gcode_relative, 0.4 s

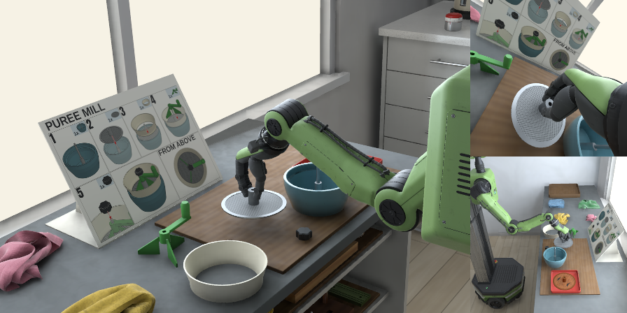R 650 -252 92, 0 0 -100, 96 -28 0, 14, tips 15 32 124, 24 58 125, 6 62 125, -10 41 58. Base. Camera -189 808 764, 59 -70 -40, -78 -62 -5

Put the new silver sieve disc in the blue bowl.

G91 G1 X-22.5 Y-55.2 Z67.7 A0.0 B-0.3 C-11.9 S0.0
M100 (thumb) 0.0 3.1 -1.9
M100 (index) 0.1 -1.0 -0.9
M100 (middle) -0.5 -2.0 -1.0
M100 (ring) 0.0 0.8 -1.6
